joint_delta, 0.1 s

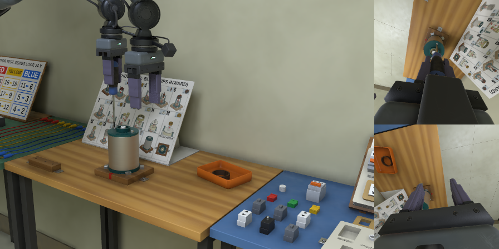R joints 122 56 -122 128 -75 10 47, 383 -277 288, 1 0 -100, -93 -37 -1, 62. L joints 127 2 -125 106 -49 27 -46, 420 -5 298, -1 0 -100, 85 53 0, 30. Torso joints 497. Base. Camera -109 -1184 514, 54 80 -27, 83 -56 1

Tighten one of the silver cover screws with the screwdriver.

R501500500500499501500500 L473518534495454485761471 T499 B500500500
